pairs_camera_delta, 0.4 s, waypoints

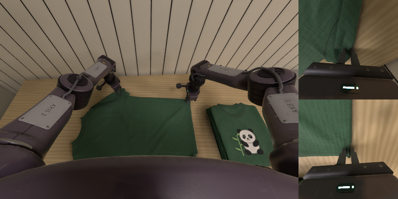R 257 2 845, 1 53 85, 0 -85 53, 15. L -223 -59 881, 8 46 88, -67 -63 39, 15. Base. Head 0 58. Camera 735, 0 -53 -85

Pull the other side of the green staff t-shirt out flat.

R: position x=+0 y=+6 z=+0 rotation rx=+0.2 ry=-0.1 rz=+0.1 grip=-4 | L: position x=+3 y=+3 z=-1 rotation rx=-0.2 ry=-0.1 rz=+0.0 grip=-6 | base forward=+0 left=+0 turn_left=+0.0 | head pan=-0.1 tilt=-0.1
